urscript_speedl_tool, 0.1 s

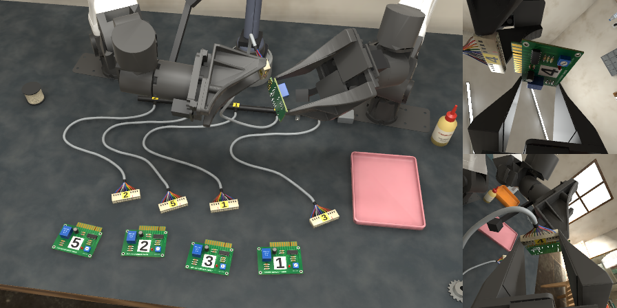R 34 514 568, 98 12 -14, 4 -87 -48, 51. L 74 511 508, -79 -33 -51, 32 48 -82, 50. Camera 789, -1 79 62, 100 1 0

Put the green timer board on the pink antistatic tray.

speedl(in_tool([-0.014, -0.006, 0.007, 0.00, 0.00, 0.00]), a=5) # right
rq_move(97) # right
speedl(in_tool([0.000, 0.000, 0.000, 0.00, 0.00, 0.00]), a=5) # left
rq_move(102) # left
